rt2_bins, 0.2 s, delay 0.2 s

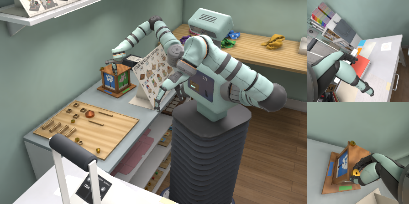R 240 -628 171, 1 1 -100, -27 -96 -1, 17, tips 13 24 104, 20 53 105, 6 55 105. L 471 260 511, 0 0 -100, -100 0 0, 81, tips 13 10 103, 18 -89 104, 3 -90 105. Base. Camera 952 886 1036, -46 -69 -55, -83 55 0

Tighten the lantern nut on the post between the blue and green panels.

0 128 128 128 128 128 37 249 128 128 128 128 128 128 128 128 128 128 128 128 128 128 128 0 128 128 128 128 128 128 128 128 128 128 128 128
